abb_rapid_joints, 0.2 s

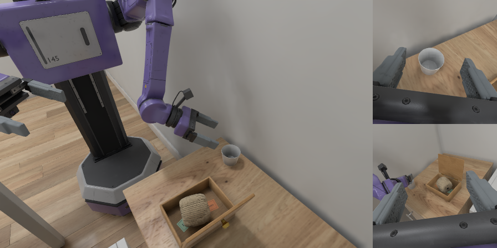R joints 130 73 46 137 14 17 78, 498 -108 344, 69 68 -26, 69 -72 -6, 94. L joints 116 5 23 99 -91 -86 -4, 580 273 129, 56 68 -47, 77 -63 0, 86. Torso joints 597. Camera 928 -30 550, -67 39 -63, 55 83 -6
T_ROB_R: MoveAbsJ [129.6,73.2,46.1,137.3,13.9,17.1,78.0], vmax, fine, tool0;
T_ROB_R: g_MoveTo 94.0;
T_ROB_L: MoveAbsJ [115.5,5.5,22.7,99.5,-91.1,-86.0,-4.0], vmax, fine, tool0;
T_ROB_L: g_MoveTo 86.5;
Set_torso [597.5];

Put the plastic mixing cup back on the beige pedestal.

T_ROB_R: MoveAbsJ [129.7,73.2,46.0,137.3,13.9,17.2,77.9], vmax, fine, tool0;
T_ROB_L: MoveAbsJ [117.5,5.5,23.0,100.6,-89.7,-86.4,-4.7], vmax, fine, tool0;
